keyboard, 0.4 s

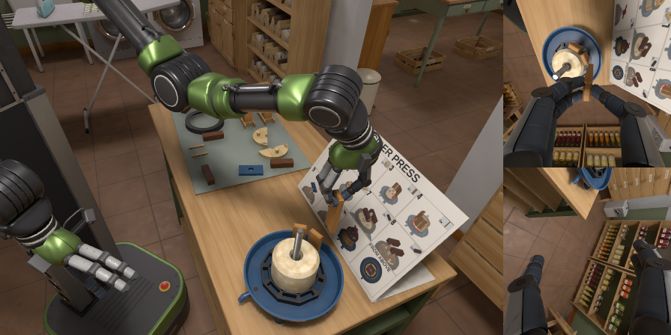R -248 554 293, 72 64 -28, 59 -77 -23, 126, tips 0 -75 146, 12 74 147, -12 74 147. L 178 480 450, -7 100 -1, 98 7 19, 5, tips 0 12 144, 12 -10 146, -12 -10 146. Base. Camera 773, 0 67 74, 100 -1 0

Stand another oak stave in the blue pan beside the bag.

L> d2 f76 s15 e3 x5
